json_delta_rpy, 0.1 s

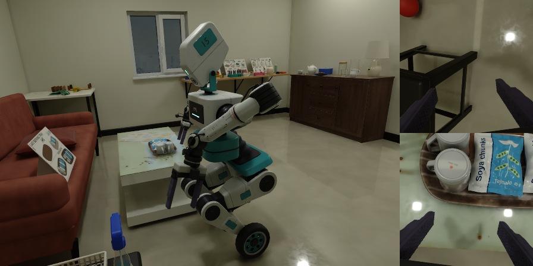R 52 -644 67, 34 -5 -94, -13 -99 0, 110. L 364 363 144, 34 6 -94, -92 -17 -34, 102. Base. Camera 590 1184 685, -35 -89 -28, -93 38 -5

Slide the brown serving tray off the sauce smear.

{"right": {"position": {"x": 3.8, "y": -0.2, "z": -10.8}}}
